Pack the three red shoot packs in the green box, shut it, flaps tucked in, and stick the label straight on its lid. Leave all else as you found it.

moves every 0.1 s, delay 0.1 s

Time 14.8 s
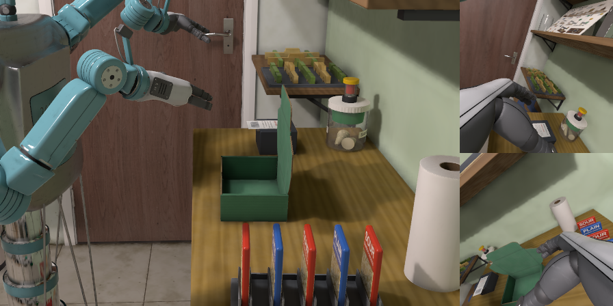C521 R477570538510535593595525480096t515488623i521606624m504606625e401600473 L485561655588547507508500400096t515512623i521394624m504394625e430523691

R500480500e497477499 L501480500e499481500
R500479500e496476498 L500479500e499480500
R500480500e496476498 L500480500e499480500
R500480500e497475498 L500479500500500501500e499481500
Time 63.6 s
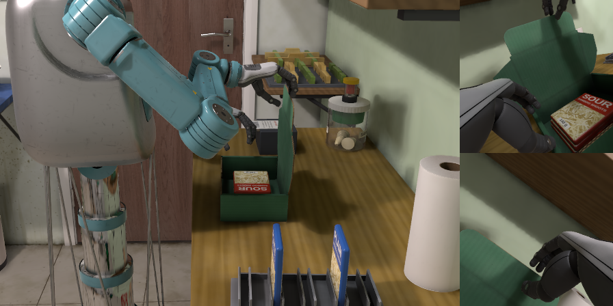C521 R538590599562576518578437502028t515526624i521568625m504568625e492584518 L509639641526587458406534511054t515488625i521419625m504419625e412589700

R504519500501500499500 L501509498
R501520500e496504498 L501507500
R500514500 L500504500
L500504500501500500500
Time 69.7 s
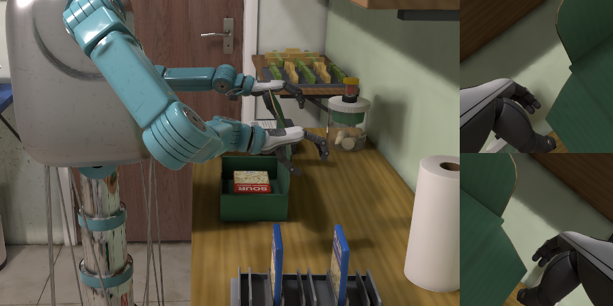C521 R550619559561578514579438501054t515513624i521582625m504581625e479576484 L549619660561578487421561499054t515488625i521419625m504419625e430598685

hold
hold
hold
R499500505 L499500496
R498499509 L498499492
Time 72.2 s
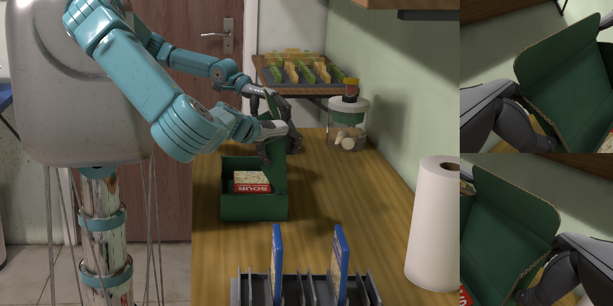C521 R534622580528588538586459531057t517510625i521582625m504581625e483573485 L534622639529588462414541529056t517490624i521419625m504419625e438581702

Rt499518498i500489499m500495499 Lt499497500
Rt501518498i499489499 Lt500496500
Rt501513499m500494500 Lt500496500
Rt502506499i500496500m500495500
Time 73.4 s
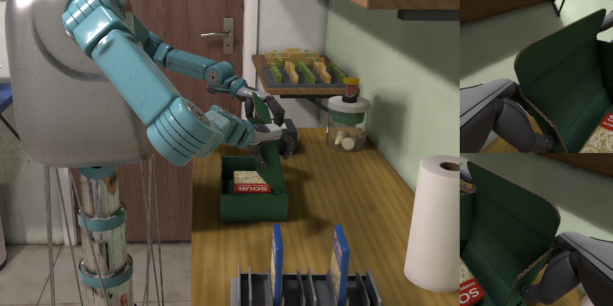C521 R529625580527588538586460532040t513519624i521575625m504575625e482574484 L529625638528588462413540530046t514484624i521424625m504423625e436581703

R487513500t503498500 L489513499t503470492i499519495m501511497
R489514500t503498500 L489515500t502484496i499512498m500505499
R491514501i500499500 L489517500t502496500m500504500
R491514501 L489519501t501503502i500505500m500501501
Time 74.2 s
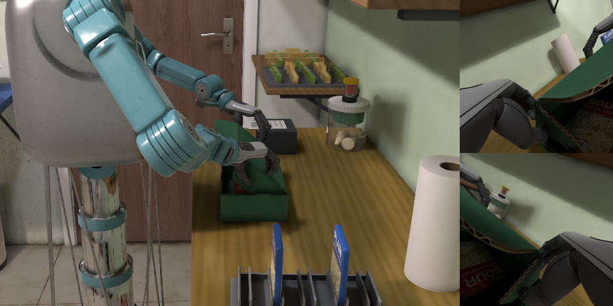C521 R521637580525589538587462532045t514516624i521575625m504575625e477580485 L521636638526588461413539530022t513471623i521434624m504433624e429585702

Rt503503501 L498505499t502504501i500499500
Lt502504501i500499500
Rt503504500 Lm500499500
hold
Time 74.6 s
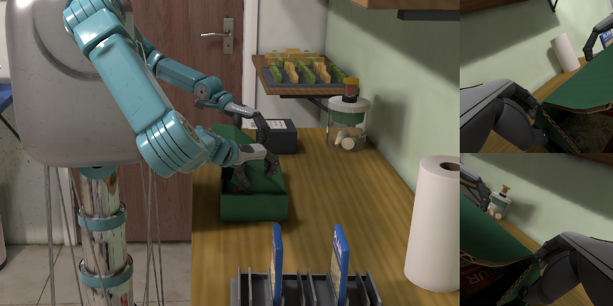C521 R521638580524589539587463532044t515516625i521575625m504575625e476580485 L520637638526589461412538529028t513474623i521432625m504431625e429585702

Rt503504499 Lt502502500i500499500
R500499499t503501499i500503500m500504500
R502493493t503494499i500509500m500509500 Lt502502501
R502487488501500501500t503486500i500514500m500514500
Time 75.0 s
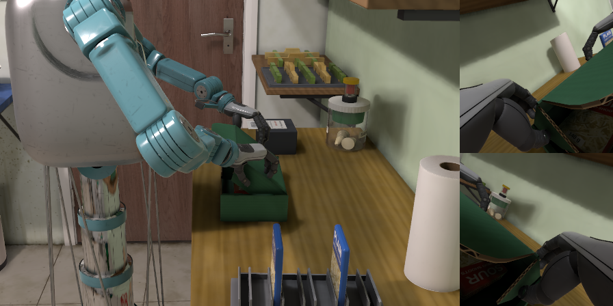C521 R521637580524589539587463532045t516517624i522577625m504577625e476580485 L520637638526589461412538529031t513476623i521430625m504431625e429585702

R497480486501503506500t502484500i500512500m500512500e503481485
R491476487502506511500t499489500e504478485
R484474491503508516500t497497500 Lt502501500
R478473496504509520500
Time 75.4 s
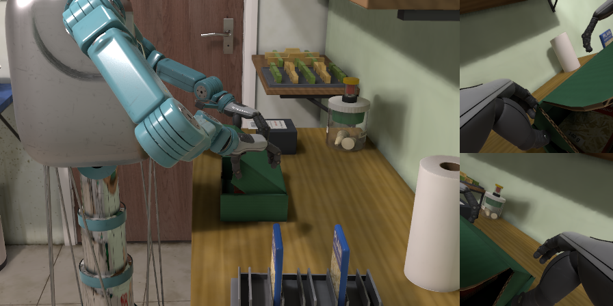C521 R518628575516590540592472526074t517501624i522590625m504590625e477573480 L520637638525589461412538530032t513477624i521430625m504431625e429585702

R476474501504510522500
R477477508504510521500
R483484523503508518500
R490492538502506515500e526515536
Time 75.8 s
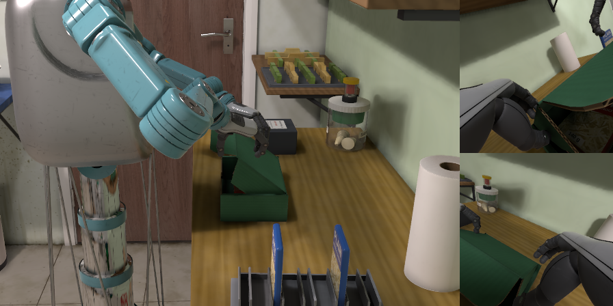C521 R508618577495589545599500511073t515502625i522590625m504591625e479568478 L520637638525589461412538530032t513477624i521430625m504431625e429585702

R496498547502505511500e528519547
R499501549502504509500
R500502549501504508500
R500502545501503507500
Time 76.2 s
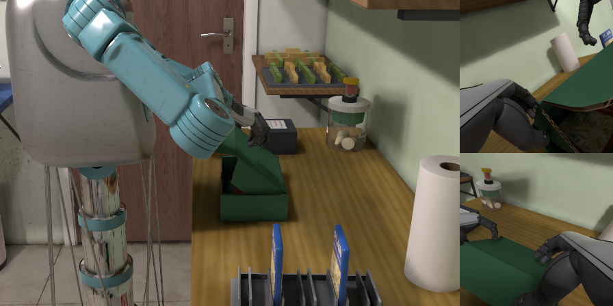C521 R506617597483586548599517504073t515502625i522590625m504591625e490576496 L520637638525589461412538530032t513478624i521430625m504430625e429585702

R500501536501502505500
R501501524501502503500
R501500512
R500500503
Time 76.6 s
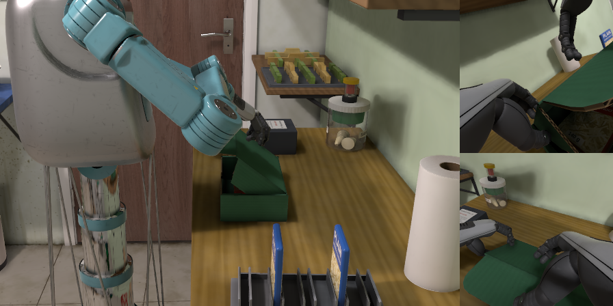C521 R505617610479584549597523501073t515502625i522590625m504591625e494581513 L520637638525589461412538530032t513478624i521430625m504430625e429585702

hold
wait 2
R500501500
R499508499500500499500e499500499
R498514499500500498500
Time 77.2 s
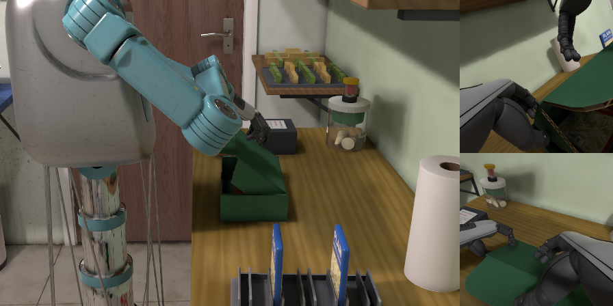C521 R505617611479584549597523501073t515502625i522590625m504591625e494581514 L520637638525589461412538530032t513478624i521430625m504430625e429585702

R496516499 L501502500501501501500
R494515500 L503502500501502502500
R495512500500500501500 L511501501501506505500
R496510500500500502500 L518501504502509508500t502502500i500495500m500494500e543469508
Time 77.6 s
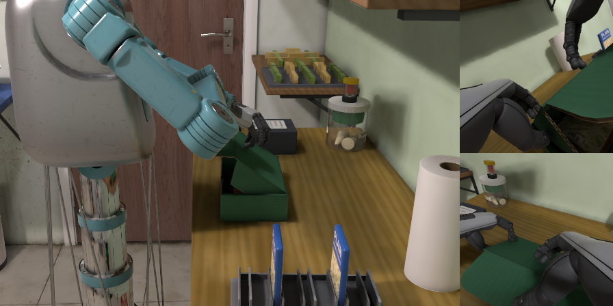C521 R504623610481585550598521501073t515502625i522590625m504591625e492583513 L520638638524589462412536531034t513479624i521430625m504431625e430584703

R497508500500500501500 L524504508504509509500i500494501e543473500
R498506500500500499500 L525509507504509508500t501502500e534489489
R497504500500500498500 L525510505503509507500
R496505500500500496500 L525514503502509507500
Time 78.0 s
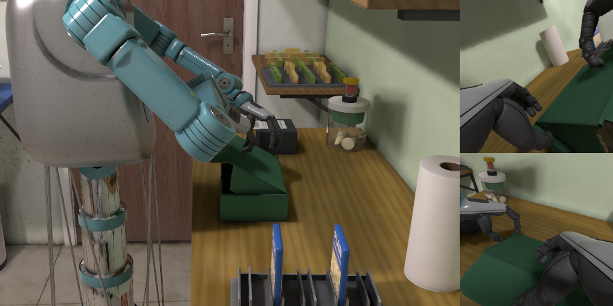C521 R503626610481585550598522501073t515502625i522590625m504591625e490585513 L527640640510593463413526542040t515481624i521426625m504426625e447574703

R497505500500500495500 L526517503502509507500
R498505500500500495500m500500501 L517519501502507505500
R499505500500500494500 L504518500501504503500
R499505500500500492500 L495516500501501501500
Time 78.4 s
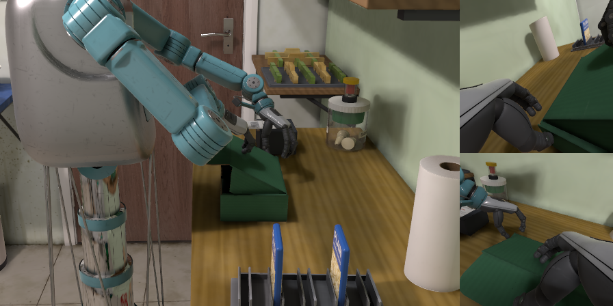C521 R502628610487586550599514501073t515502625i522590625m504591625e489586513 L538647642495594466418515555042t515482624i521425626m504425625e458579690

R499506500500500489500 L494512500
R502509500500500486500e494506501 L497507500
R506511500501500485500
R509511500501500487500t499502500
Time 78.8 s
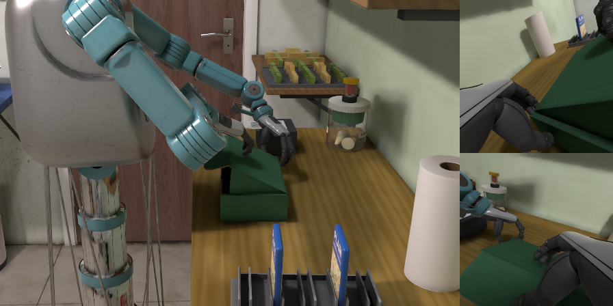C521 R503630610501587550600499501075t516501624i522590625m504591626e486589513 L536652642493594466419514556042t515482624i521424626m504425625e458581687

R511511500500500490500t499505500m500500499
R514510500t499507500
R517509500500501499500t499509501
R516508500500501499500t499509501 Li501501499
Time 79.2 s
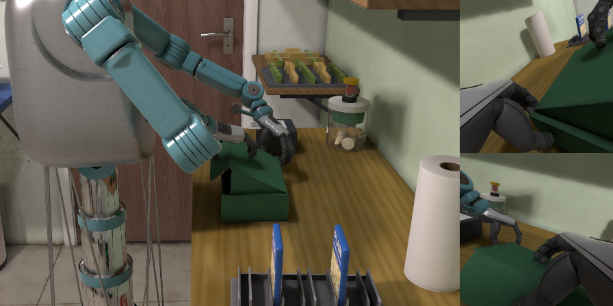C521 R506634611512586550599485502079t516497624i522590625m504591625e484591513 L536652641494594467418514556043t515482624i521424626m504425625e458581687

R512510500500500498500t499510501 Li501502499
R505512500500500494500t500509501i499498500m500499501e497503503
R498513499500501489500t501511501i499495500m499497500 Li501503500
R494511499500501488500
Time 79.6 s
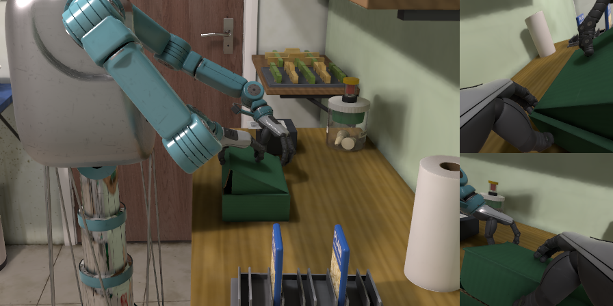C521 R510638611515585550598481502078t515498624i521590625m505593625e484591514 L536652642494594467418514556044t515482624i521423625m504425625e458581687

R492510499500501490500t499509501m499495500
R495508500500501494500t497507501 Li500504500
R497506500
Rt496505500m500491500 L499500500
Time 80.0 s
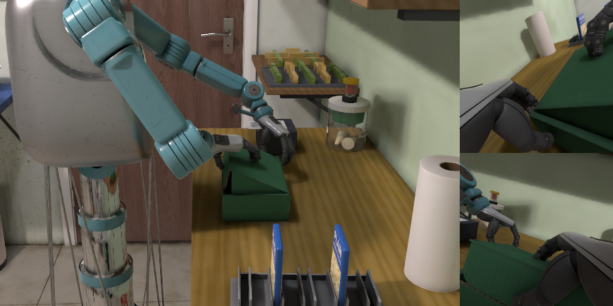C521 R508640611528581551594467501076t518502624i521588625m504597625e480595515 L536652642494594467418514556043t515482624i521423625m504425625e458581687

hold
Rt495505500 Li500504499
R500502500
R501498499499500501500
R503495499499500502500i501498500
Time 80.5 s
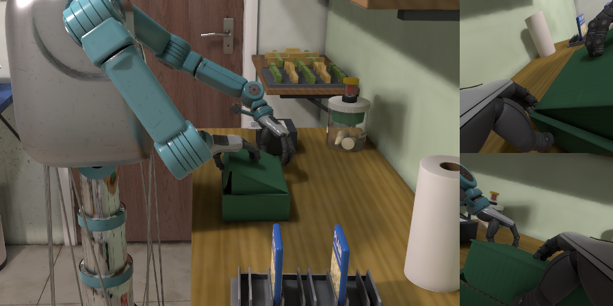C521 R508640611529581551594466501075t517502624i521588625m505596625e480595515 L536652642494594467418514556043t515482624i521424625m504425625e458581687

R506494499500500504500i500499500 Li501504500
R508493499500500505500
R508494499500500505500
R506496499500501504500
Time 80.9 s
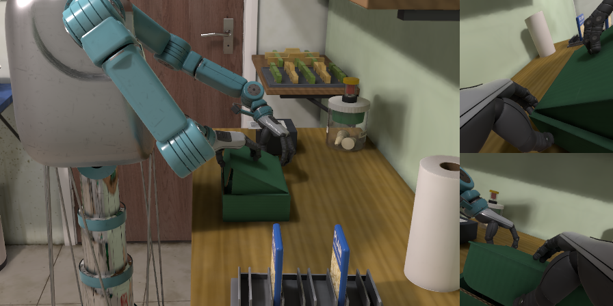C521 R509638611525583551596471501073t515501624i521586625m505591625e481593514 L536652642494594467418514556043t515482624i521425625m504425625e458581687

Rt497507500m500499500
hold
Li500503500
hold
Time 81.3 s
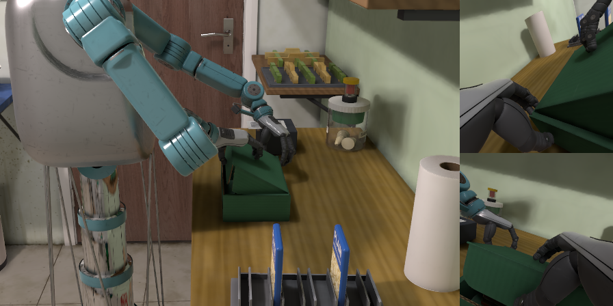C521 R510636611522583551597474501072t515502624i521586625m505590625e482592514 L536652642494594467418514556043t515482624i522425625m504425625e458581687

hold
R501504499499500497500
R500508499499500493500e497503502
R498511498500500491500m500498500e495505503
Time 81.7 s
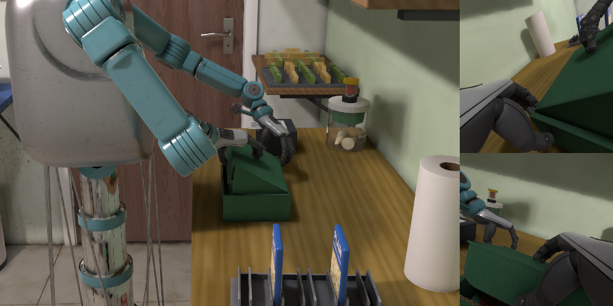C521 R510637611525583550596471501070t515503624i521586625m505590625e482593514 L536652642494594467418514556042t515482624i521425626m504425625e458581687

R497511498500500491500 Li500502499
R498509499500500494500t498507500i500496500m500495500
Rm499495500 Li499502499
hold
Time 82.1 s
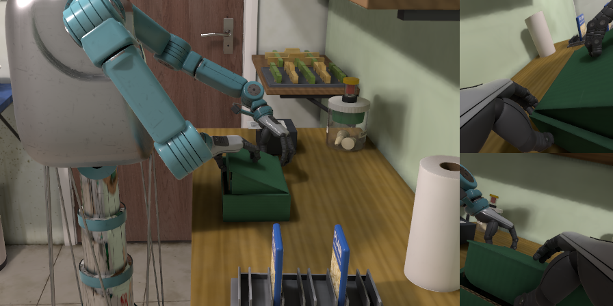C521 R509640611533580551592461501068t515504624i521584625m505590625e479595516 L536652642494594467418514556043t515482624i521425625m504425625e458581687

hold
R499502499500500504500t498505500 L503497503
R497503499500500509500t499502500m500498500 L506494505
R496505499499500513500t500499500i500501500m500499500 L507490508i501501500
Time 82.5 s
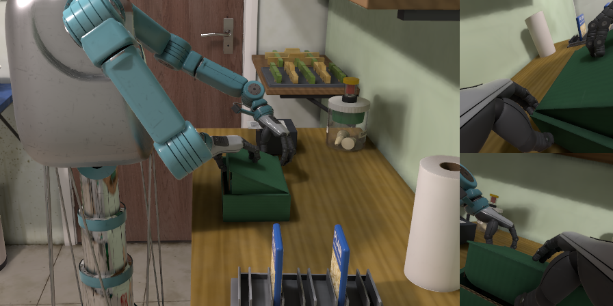C521 R509640611532580551593462501067t514504624i521583625m505590625e479595515 L536652642493594467418514556042t515482624i520425625m504425625e458581687

R495505499499500514500t501499500m500499500 L507488510500499500500i501499501
R495505499499500516500t501499500i500503500m499499500 L505482513i501498501
R495506500500499518500t501498500i500503500m499499500e509492497 L502477515
R496505500500499520500t501496500i500506500m499500500 L498472515i500499500
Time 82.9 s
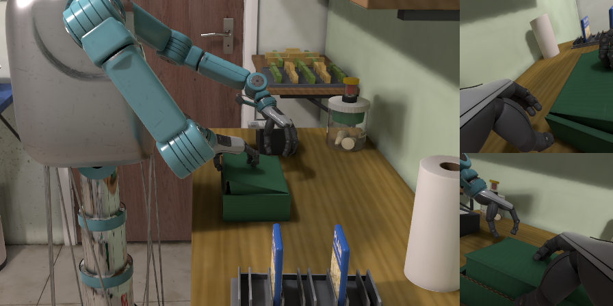C521 R507642610514585550598483501073t514502624i521585625m506596625e481594514 L539645647494594467418514555042t515482624i521425626m504425625e459578690

R497504500500500520500t500494500i500512500m498503501 L495470515e492482523
R499503500500500518500t500496500i500510500m498503501 L493472513
R499503500499500515500m497502501 L493477511
R500502499499500509500m497499501 L495487506
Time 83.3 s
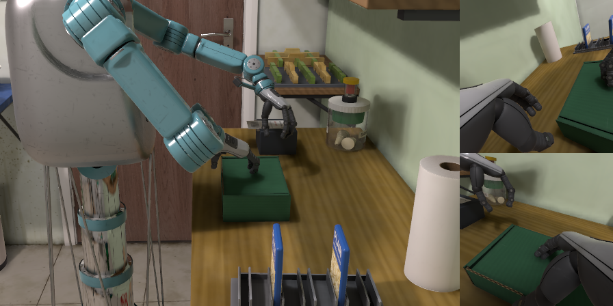C521 R505643610492586550600509502087t515497624i521596626m506601625e485590513 L537633653494594467418514555043t515482624i521424625m504425625e456571699

R499503499m497498501
hold
Rm496496501
Rm496495501
Lt500503501i499496501m500504499
Rm496494501 Lt500512502i497486502m500519488
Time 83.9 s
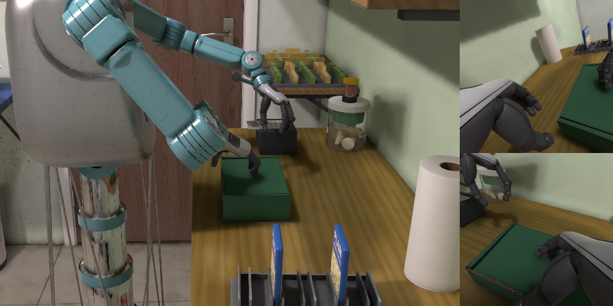C521 R505643610488586550599512502088t515497624i521596625m505602625e486589513 L536631654494594466418514555043t515482624i521424625m504425625e454570701

Lt500522500i495480500m501527471
Rm496494501 Lt500525498i495478498m502526456
Rm496493501 Lt501519497i497483496m502514467
hold
